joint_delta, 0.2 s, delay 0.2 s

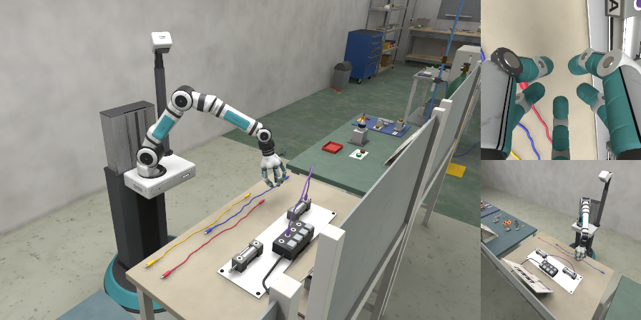R joints -32 25 92 -10 46 100, 617 316 122, 31 5 -95, 44 -89 10, 36, tips 0 -26 147, 25 -8 147, 15 21 146, -15 21 146, -25 -8 147. Torso joints 558. Base. Camera 1399 -951 1009, -55 69 -46, 77 64 3

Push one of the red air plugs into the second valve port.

R562409673659398591501i500500499m500499500r500500500l500500499 B500500500
